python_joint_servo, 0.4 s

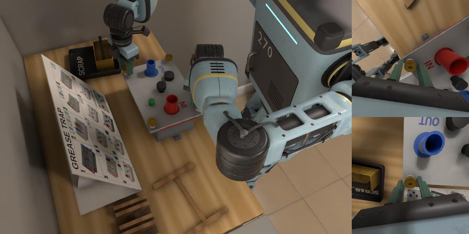R joints 87 38 -79 89 79 -92 23, 509 -217 984, 0 1 -100, -45 89 0, 37. L joints 98 14 -98 117 83 -84 -23, 301 1 983, 0 0 -100, 80 -60 0, 37. Torso joints 506. Base. Camera 559 524 1705, -19 -55 -81, -96 26 5
right.servo_j([1.516, 0.664, -1.383, 1.556, 1.387, -1.603, 0.404])
right.gripper.move(0.037)
left.servo_j([1.702, 0.247, -1.705, 2.050, 1.453, -1.466, -0.406])
left.gripper.move(0.037)
torso.move(0.506)
base.move(0.000, 0.000, 0.000)

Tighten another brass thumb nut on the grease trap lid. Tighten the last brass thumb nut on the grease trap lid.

right.servo_j([1.547, 0.662, -1.436, 1.546, 1.415, -1.578, -0.565])
left.servo_j([1.657, 0.250, -1.670, 2.045, 1.433, -1.508, 0.556])
